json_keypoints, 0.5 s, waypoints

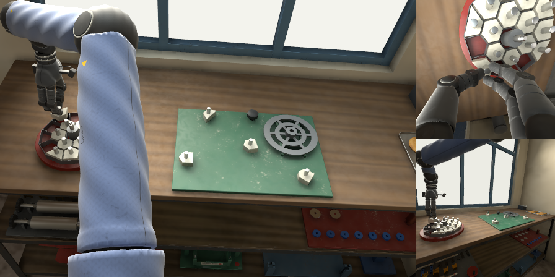R 861 210 96, -12 1 -99, -99 5 12, 0, tips 0 -13 176, 15 15 178, -15 5 176. Base. Camera -4 -320 986, 67 1 -74, 9 -99 7
{"arm": {"points": [875.3, 208.6, 215.5, 871.4, 209.5, 95.2, 851.4, 210.5, 97.5], "thumb": [0.0, -12.6, 176.3], "index": [15.2, 15.3, 178.5], "middle": [-15.2, 4.7, 175.8]}, "base": [0.0, 0.0, 0.000]}

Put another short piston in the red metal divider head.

{"arm": {"points": [880.5, 211.2, 211.4, 873.7, 209.5, 91.2, 853.9, 209.6, 94.0], "thumb": [0.0, -6.4, 173.8], "index": [15.2, 5.4, 174.6], "middle": [-15.2, 5.1, 176.1]}}
